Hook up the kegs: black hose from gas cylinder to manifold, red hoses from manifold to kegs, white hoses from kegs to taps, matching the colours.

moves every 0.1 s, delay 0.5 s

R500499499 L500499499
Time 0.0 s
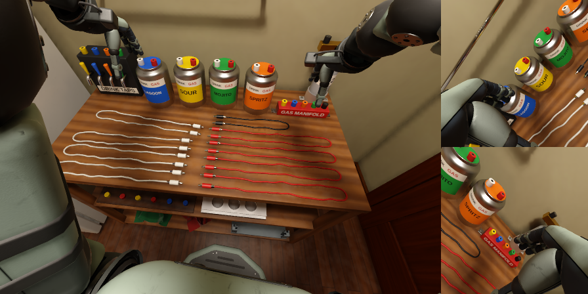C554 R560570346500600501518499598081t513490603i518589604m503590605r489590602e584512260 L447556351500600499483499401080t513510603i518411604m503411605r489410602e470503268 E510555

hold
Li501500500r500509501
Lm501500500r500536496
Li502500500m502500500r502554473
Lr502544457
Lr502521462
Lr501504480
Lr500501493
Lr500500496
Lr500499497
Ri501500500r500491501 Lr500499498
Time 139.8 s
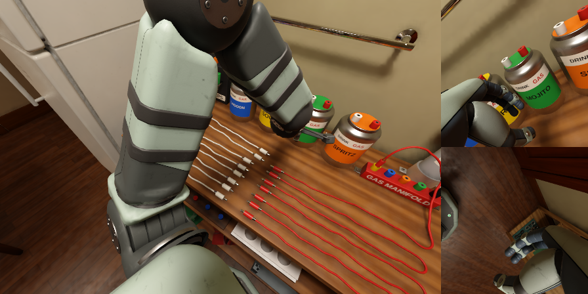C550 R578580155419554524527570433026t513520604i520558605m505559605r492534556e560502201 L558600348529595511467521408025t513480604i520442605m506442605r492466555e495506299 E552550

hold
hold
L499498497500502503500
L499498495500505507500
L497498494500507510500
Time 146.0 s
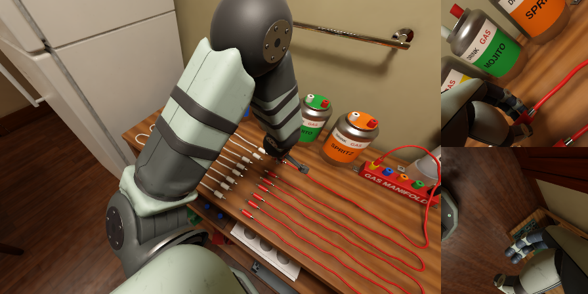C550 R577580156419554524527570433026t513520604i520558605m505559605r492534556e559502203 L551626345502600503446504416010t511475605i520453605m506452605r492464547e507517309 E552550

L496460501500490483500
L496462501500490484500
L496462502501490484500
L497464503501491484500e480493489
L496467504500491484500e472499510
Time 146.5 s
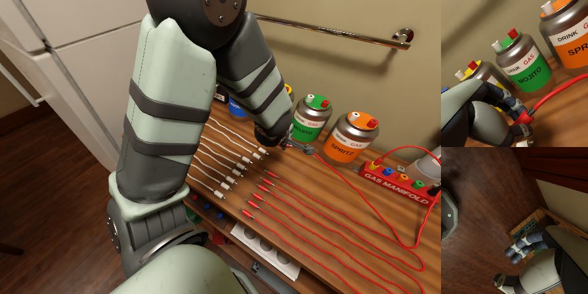C550 R577580156419554524526570433026t513520604i520558605m505559605r492534556e559502203 L550606346529595507464518408010t511475604i520453605m506452606r492464547e494508304 E552550

L496470507500490484500e468506528
L495473509500490483500e475509528
L494477511501490483500e487507517
L494482513501490483500e498504509
L495488516501490484500t504476491m499512493
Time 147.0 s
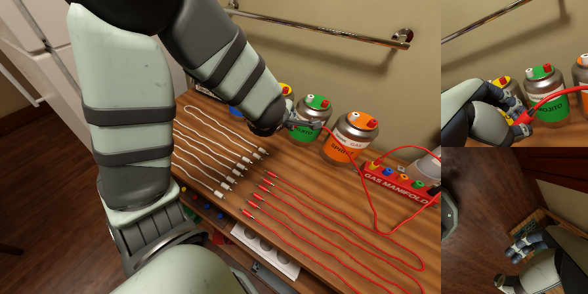C550 R577580156419554524526570434026t513520604i520558605m505559605r492534556e559502203 L550586348554583515487526404010t511475604i520453605m506452606r492464547e481502297 E552550

L494495520501490484500
L493499523501490484500
L492501525500490483500
L493501526500490483500
L493502525500489483500
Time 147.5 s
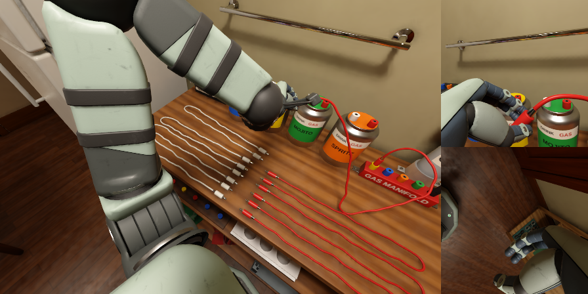C550 R577580156419554524527570433026t513520604i520558605m505559605r492534556e559502203 L549574354572564527512527404010t511475604i520453605m506452606r492464547e470504306 E552550

L493502525501489483500
L493501524501490483500
L494501524501490483500
L494503525501490483500
L495506524501490484500
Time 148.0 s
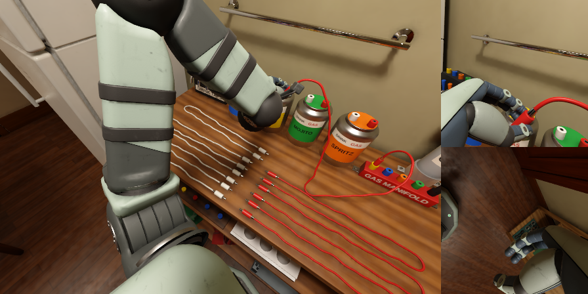C550 R577580156419554524527570433026t513520604i520558605m505559605r492534556e559502203 L546573366582541541536520409010t511475604i520453605m506452605r492464547e478507311 E552550

L497512522500492486500e530522509
L500518518500494489500t505475491m498513494e534523505
L502521512500496494500e530523505
L503519506
L501512502
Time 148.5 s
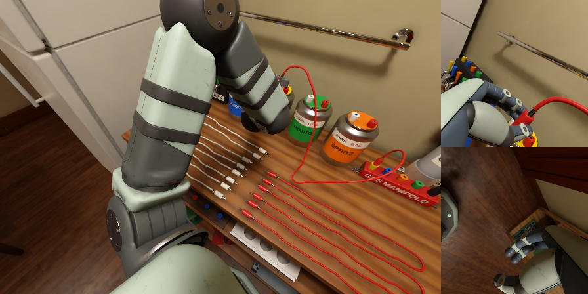C550 R577580156419554524527570433026t513520604i520558605m505559605r492534556e559502203 L543574380581515556556507417010t511475604i520453605m506452605r492464547e493514316 E552550

hold
L499500499
hold
hold
hold
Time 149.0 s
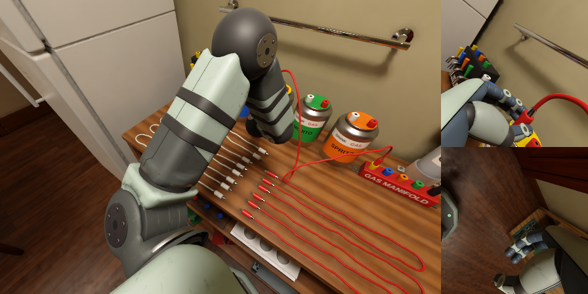C550 R577581156419554524527570433026t513520604i520558605m505559605r492534556e558502203 L544583387578505562562500422010t511475605i520453605m506452606r492464547e507525319 E552550

hold
hold
hold
L506500506499500500500
L514500514498500500500
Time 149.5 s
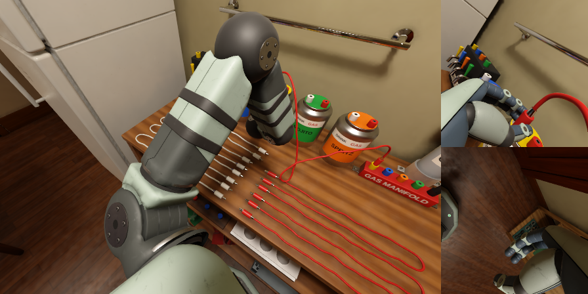C550 R577581156419554524527570433026t513520604i520558605m505559605r492534556e559502203 L544583387578505562562500422010t511475605i520453605m506452606r492464547e508526320 E552550

L521501521496500499500
L524502524496501500500t506475491i498511496m498513493
L522502521497501500500
L518501517498501500500
L513501511
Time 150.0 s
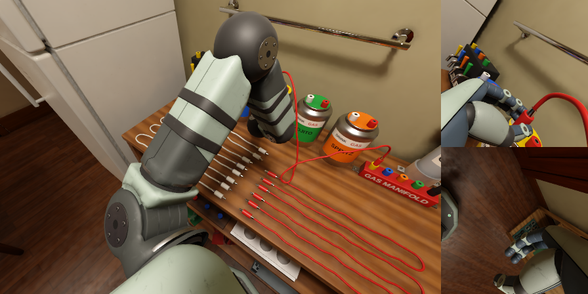C550 R577581156419554524527570433026t513520604i520558605m505559605r492534556e559502203 L546583389578506562563499422010t511475605i520453605m506452606r492464547e508526320 E552550

L508500507
L504500503
hold
Lt503476490
hold
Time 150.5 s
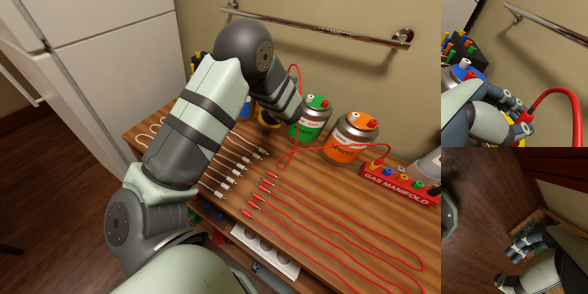C550 R577580156419554524527570433026t513520604i520558605m505559605r492534556e559502202 L557585400578509562562495422010t513475605i520452606m505453605r492464547e507528323 E552550

hold
hold
L499500499503500505500
L499502499505500509500
L499503499504500507500t502476491i498513495
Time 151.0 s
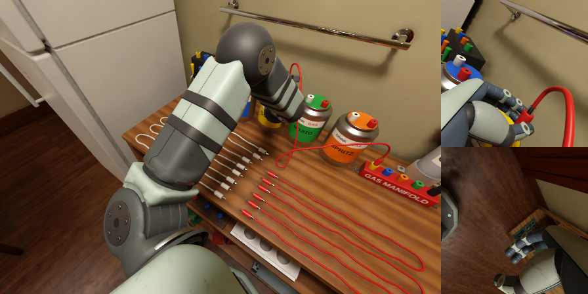C550 R577580156419554524527570433026t513520604i520558605m505559605r492534556e559502202 L559585401578509561562495422010t513475605i520452606m505453605r492464547e508530323 E552550

L499503500
L498504500
L498505500500500500500
L499505500
hold
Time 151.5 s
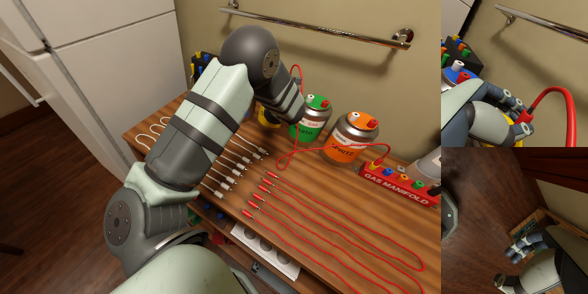C550 R577580156419554524527570433026t513520604i520558605m505559605r492534556e559502203 L559586401578512562562503422010t513475604i520452606m505453605r492464547e510530322 E552550

hold
Lt500476491
L499500500
L498496500
L498496499
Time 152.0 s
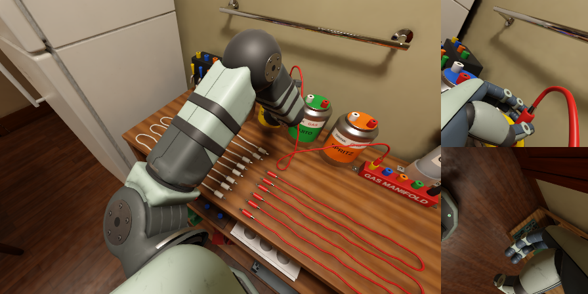C550 R577581156419554524527570434026t513520604i520558605m505559605r492534556e559502203 L559586401578512562562505422010t514475605i521452606m505453605r492464547e511532323 E552550

L497497498
L498500497
L499502499
L499504500
L499505500
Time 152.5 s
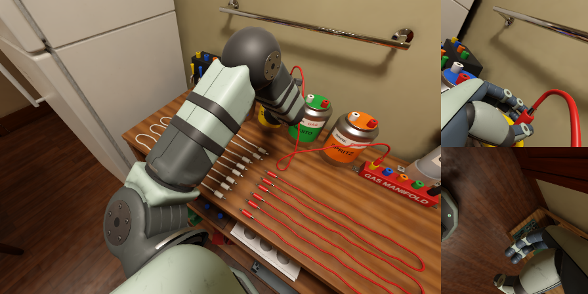C550 R577581156419554524526570433026t513520604i520558605m505559605r492534556e559502203 L559586401578512562562505422010t512475605i521453606m505453605r492464547e511531322 E552550

hold
hold
hold
L499500500
L499497500
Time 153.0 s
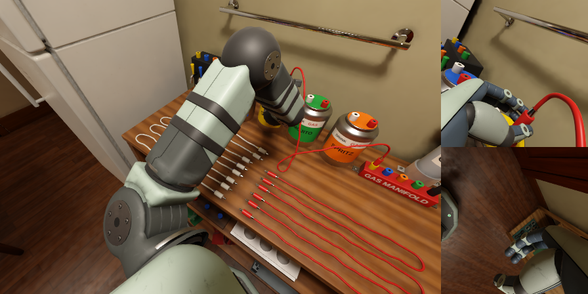C550 R577581156419554524527570433026t513520604i520558605m505559605r492534556e559502203 L559586401578512562562505421010t512476605i521453606m505453605r492464547e511531323 E552550

L500497499
L501497498
L501500498
L500502499
L499504499
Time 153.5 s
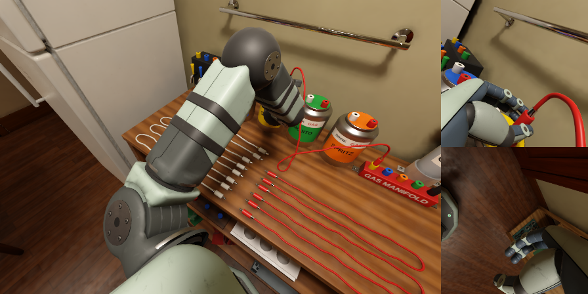C550 R577581156419554524527570433026t513520604i520558605m505559605r492534556e559502203 L559586401578512562562505422010t511476605i521454606m505453605r492464547e511531323 E552550

L499504499
L499503500t504475491
hold
L499502500
hold
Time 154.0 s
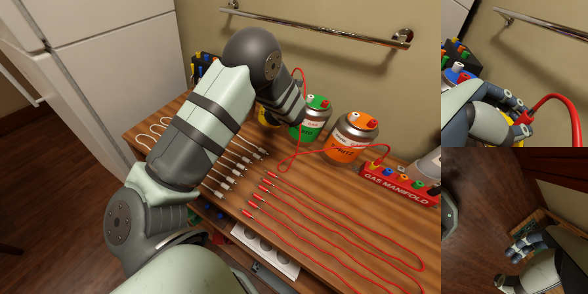C550 R577580156419554524527570433026t513520604i520558605m505559605r492534556e559502203 L559586400578512562562505422010t511476605i521454605m505453605r492464547e511531322 E552550

L499502500499500499500t504474490i496512494
L497502500497500496500t504473489i496513494m499513493
L496503501495500493500
L497504501495500494500m500514492
L499505500
L500506499
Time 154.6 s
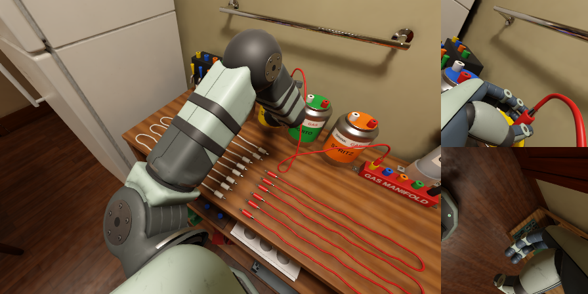C550 R577581156419554524527570433026t513520604i520558605m505559605r492534556e559502203 L560587400578512562562505422010t512476605i521454606m505452605r492464547e511532323 E552550

L500507498
L500508498
L500509499
L500508499
Lt501473489m503514492
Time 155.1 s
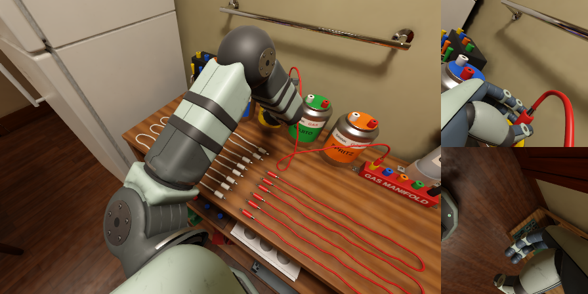C550 R577580156419554524527570433026t513520604i520558605m505559605r492534556e559502203 L559587401578509562562496422009t512475605i519453605m502453605r492464547e509531324 E552550

hold
hold
L499502499
L499499499t500479493i498511496
Lt500493498i499504498m502504498
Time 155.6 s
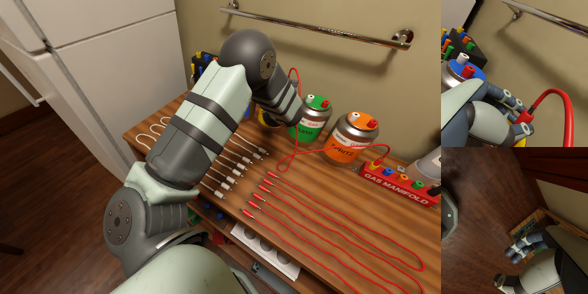C550 R577581156419554524527570433026t513520604i520558605m505559605r492534556e559502203 L559588401578508562562496422009t513475605i520453606m502453605r492464547e510532325 E552550

L499500499t501500500i500499500m500499500
Lt501500500
Lt501500500i500499500m499499500
Lt501500500i500499500
Lt501501500i500495500m500497500r500501502
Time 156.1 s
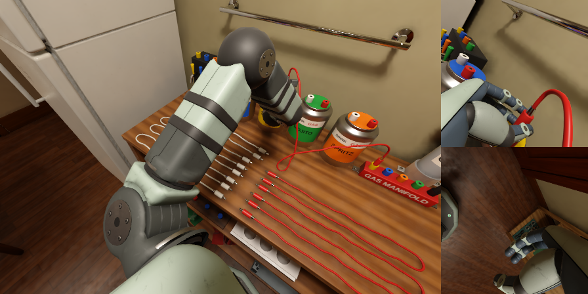C550 R577581156419554524527570433026t513520604i520558605m505559605r492534556e559502203 L559588401578509561562496422009t512475605i520453605m500453605r492464547e509531324 E552550

Lt500504499i500491500m501492500r500501504
Lt500504499m503491500r500501504
Lm504494500r500501505
Lt500501500m503498500r500501504
Lt500498500m502500500r500501504
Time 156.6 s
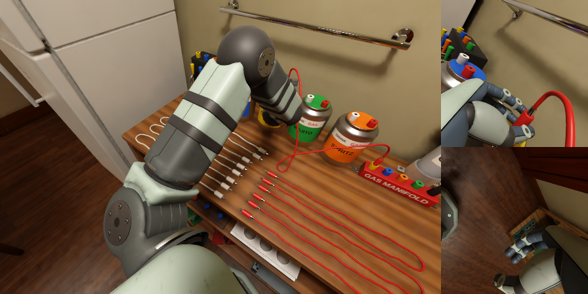C550 R577580156419554524527570433026t513520604i520558605m505559605r492534556e559502203 L558588401578510561562496422014t513478605i520451606m500451605r492464547e509531324 E552550

L499499499
L500496498m501500500
L502493497t500498500
Le503498495
hold
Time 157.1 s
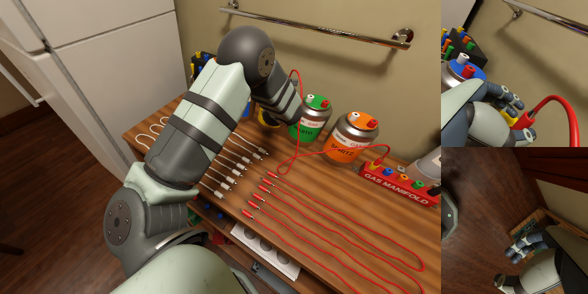C550 R577580156419554524527570433026t513520604i520558605m505559605r492534556e559502203 L558588401578510561562496422027t513482604i520442606m504442605r492466553e509531324 E552550

hold
hold
L499494499t500499500i500501500m500501500
L498488498t500496499i500503499m500502499
L498484497t500499500i500501500m500501500
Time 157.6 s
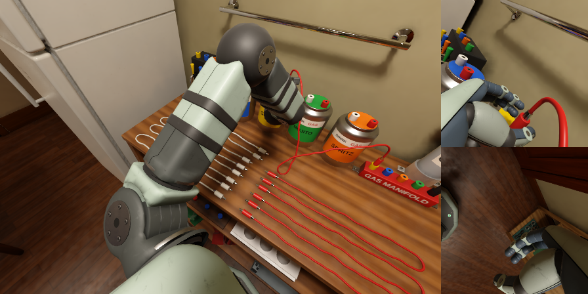C550 R577580156419554524527570433026t513520604i520558605m505559605r492534556e559502203 L559586400578510561562496422024t513479604i520442606m505443605r492467555e509530323 E552550

L498486498
L499491499
hold
hold
Lt500499500i500502500m500501500
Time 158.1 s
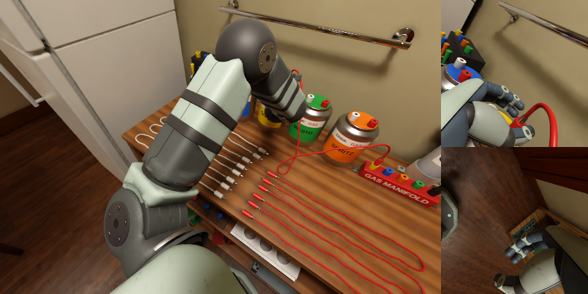C550 R577580156419554524527570433026t513520604i520558605m505559605r492534556e559502203 L559583400578510561562496422021t513477604i520444605m505444605r492467555e508528322 E552550

Lt500496500i500506500m500505500
L499499499
Lt500496500i500506500m500505500
Lt500496500i500506500m500505500
Li500506500m500505500
Lt500496500i500506499m500505500
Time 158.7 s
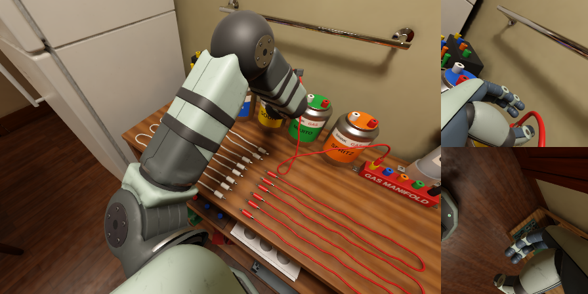C550 R577580156419554524527570433026t513520604i520558605m505559605r492534556e559502203 L559580399578510561562496422021t513478604i520443606m505444605r492467555e507526321 E552550

Lt500496500i500506499m500505500
Lt500496500i500506499m500501500
Lt500495500
Lt500493500i500505499m500500499
Lt500492498i499503499m500505498
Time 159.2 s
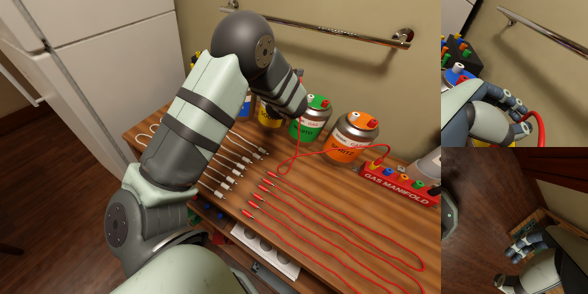C550 R577580156419554524527570433026t513520604i520558605m505559605r492534556e559502203 L559580399578510561562496422007t513472604i520453606m505451605r492467555e507526321 E552550

Lt501483494i497508497m499510496r500499498
Lt501482493i496509497m499511496r500500497
Lt501484495i498506498m500509497
L499500501m500508497r500500498
L500502502t501483494i498507497r500500498
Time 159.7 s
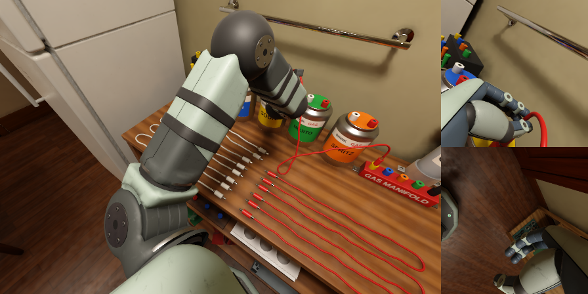C550 R577580156419554524527570433026t513520604i520558605m505559605r492534556e559502203 L559580399578510561562496422003t513471606i521457606m505453606r492467555e507526321 E552550

L500505502m499508496r500500498
L499508500t501482494r500500498
L499511500t501479492i497508496m499509495r500500498
L499514500t502477491i497509496m498510495r500500498
L499517501t502474489i496510495m498511494r500499498
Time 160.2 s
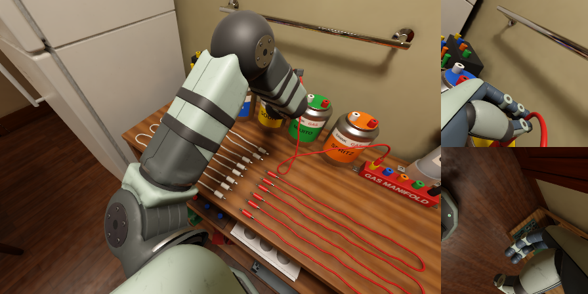C550 R577580156419554524527570433026t513520604i520558605m505559605r492534556e559502203 L559580399578510561562496422001t513471606i520459605m506456606r492466552e507526321 E552550

L499519501t502472488i495511495m499513493
L499523501t502471487i495513494m501514492
L500525500i495513494r500499499
L500526500
L500524499i496514494
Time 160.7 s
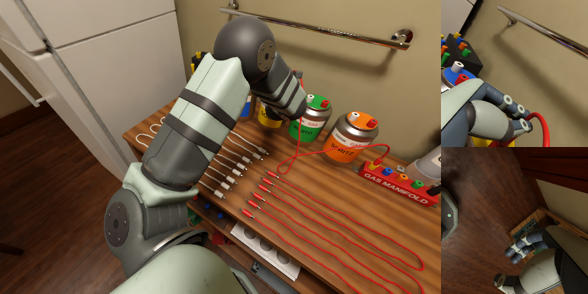C549 R577581156419554524527570434026t513520604i520558605m505559605r492534556e559503204 L560581400578508562562497422001t513471606i521460605m505456606r492466549e508528323 E552550

L501524498r499499499
hold
L501523498
L501521498
L501515498
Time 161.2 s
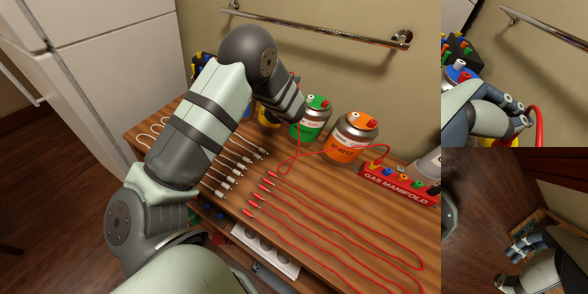C549 R578581156419554524527570434026t513520604i520558605m505559605r492534556e560503204 L559584401578506562562497422000t518467605i521456606m507454606r492465547e510531324 E552550

L502507497
L502499497
L501493496t498476488
L501492496t497484492i499510496m498510494r501501502
L501492496t495501498i501494500m499498497r501502505
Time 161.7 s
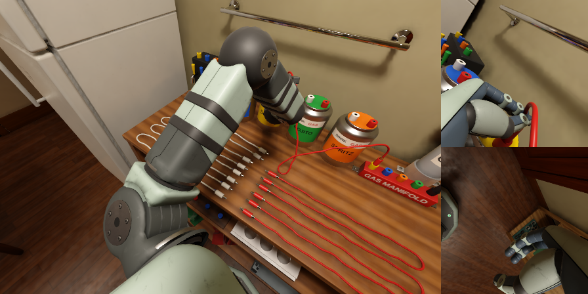C549 R578581156419554524527570434026t513520604i520558605m505559605r492534556e560503204 L559584402578506562562498422000t519466605i519456606m507452607r491464546e511531325 E552550

L501492495t494512500i501486500m500489499
Lt495514500i500484500m500489499r500502506
Lt498513501i499487498m499493499r500500505
Lt500506500i499495499m499496499r500500504
Li500499500m500499500
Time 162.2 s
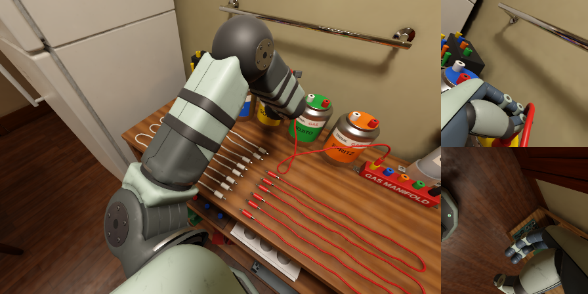C550 R577580156419554524527570433026t513520604i520558605m505559605r492534556e559502202 L559582401578510562562496422000t518466605i519456606m506453607r491464547e507527321 E552550

L496501498i500502500m500501500
L491500493
L484500488i500501500
L479502484e496493497
L475505481e497494497
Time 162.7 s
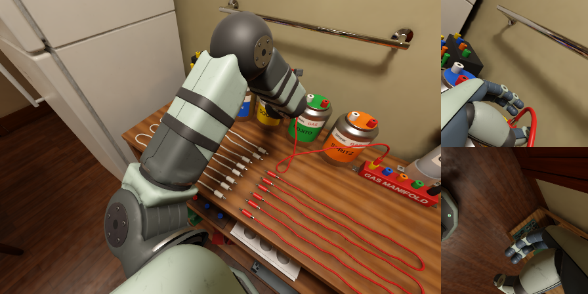C550 R577580156419554524527570434026t513520604i520558605m505559605r492534556e559502203 L559580400578509561562496422027t512480604i520440605m505440605r492466555e506526322 E552550

L473507479e498497498
L475509481
L480507484
L487504490
hold
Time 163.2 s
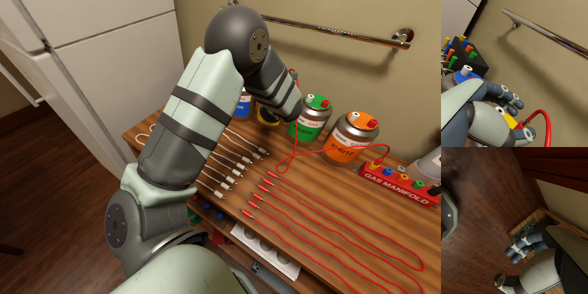C550 R577580156419554524527570433026t513520604i520558605m505559605r492534556e559502203 L554581396578510561562496422026t513480604i520441605m505441605r492466556e504524321 E552550

hold
hold
R502502508498503499500e499501506 L500489498
R505504516496507498500e498502511 L500476496
R508507526493510497500e497502516 L500462494500501499500
